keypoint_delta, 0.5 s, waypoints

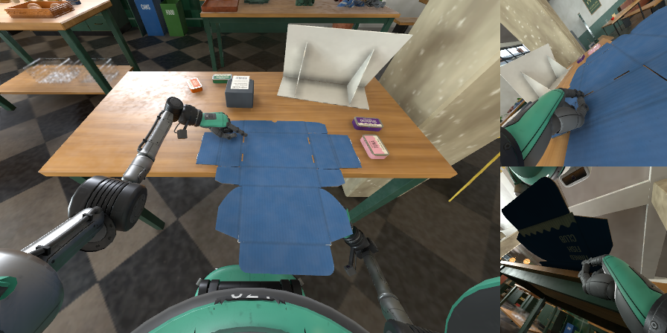R 220 555 211, -82 12 57, -10 -99 6, 0, tips 33 78 95, 29 107 124, 5 40 64, -10 37 58, -22 37 55. L -82 476 477, 34 94 7, -92 35 -18, 0, tips 33 -78 95, 29 -114 121, 6 -40 64, -10 -37 58, -22 -38 54. Base. Head 0 46. Camera 1263, 0 81 58, 100 0 0

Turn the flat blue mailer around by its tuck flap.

R371504505497492497498492497t500500500i500504498m500500500r500500500l500500500 L504504500494502499495503499t499500500i501504499m500500500r500500500l500500500 B500500500
